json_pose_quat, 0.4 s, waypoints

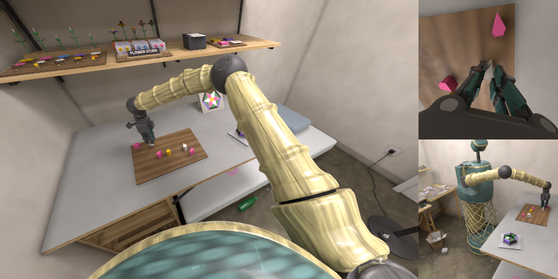R 787 228 67, 1 1 -100, 99 -13 1, 19. Base. Head -10 44. Camera 132 -14 652, 71 -13 -70, -18 -98 0
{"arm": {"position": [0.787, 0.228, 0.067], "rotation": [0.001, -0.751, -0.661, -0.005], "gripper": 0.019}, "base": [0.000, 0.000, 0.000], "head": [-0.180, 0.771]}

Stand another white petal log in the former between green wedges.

{"arm": {"position": [0.787, 0.229, 0.102], "gripper": 0.013}}
